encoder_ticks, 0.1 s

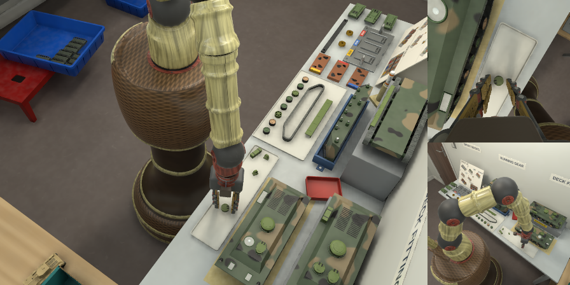R joints 50 24 41 98 0 17 27, 338 -364 35, 0 0 -100, -97 -23 0, 38. Torso joints 307. Base. Camera 485 -887 1089, -20 56 -80, 94 33 0
2615,2323,2516,3161,2047,2237,2353,38,307,0,0,2048

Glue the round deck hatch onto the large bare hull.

2615,2330,2519,3157,2047,2230,2354,38,307,0,0,2048
